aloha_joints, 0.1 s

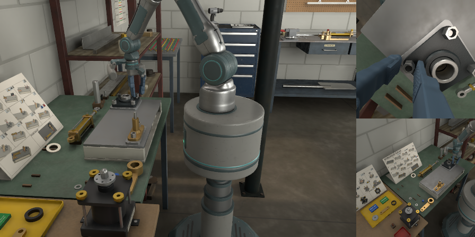R joints 25 27 120 -1 34 31, 441 -193 935, -2 0 -100, 83 56 -1, 28. Torso joints 207. Base. Camera 69 1198 1441, 10 -91 -41, -99 -11 0
[0.434, 0.465, 2.101, -0.013, 0.588, 0.547, 0.31, 0.207, 0.000, 0.000, 0.000]

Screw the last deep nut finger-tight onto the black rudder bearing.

[0.433, 0.452, 2.122, -0.002, 0.575, 0.033, 0.31, 0.207, 0.000, 0.000, 0.000]
